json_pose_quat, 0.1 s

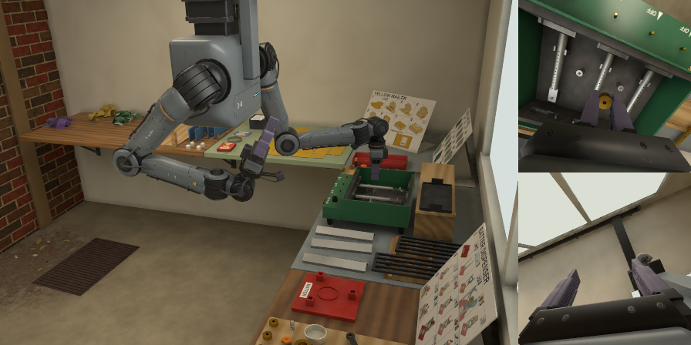R 233 -201 543, 45 2 89, -19 98 7, 94. L 442 450 160, -1 1 -100, -19 98 1, 22. Base. Camera 666 -1397 932, -34 86 -38, 94 35 -5
{"right": {"position": [0.233, -0.201, 0.543], "rotation": [0.968, 0.015, 0.230, 0.100], "gripper": 0.094}, "left": {"position": [0.442, 0.450, 0.160], "rotation": [0.002, 0.096, -0.995, -0.004], "gripper": 0.022}, "base": [0.000, 0.000, 0.000]}

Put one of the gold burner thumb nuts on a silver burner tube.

{"left": {"position": [0.476, 0.408, 0.160], "rotation": [-0.001, 0.064, -0.998, -0.001], "gripper": 0.013}}
